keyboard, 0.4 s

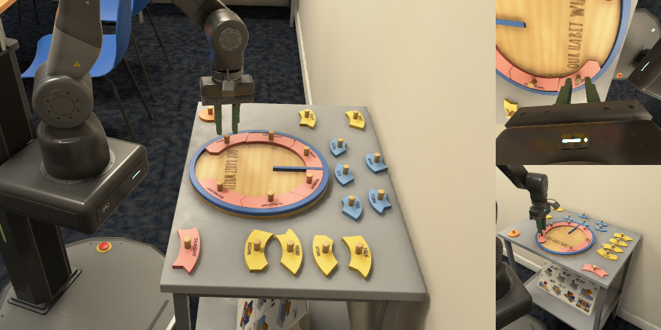R -36 619 999, 0 100 0, -99 0 -16, 25. Camera 681, 1 59 81, 100 -2 0

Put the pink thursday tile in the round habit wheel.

> a13 r5 s68 e16
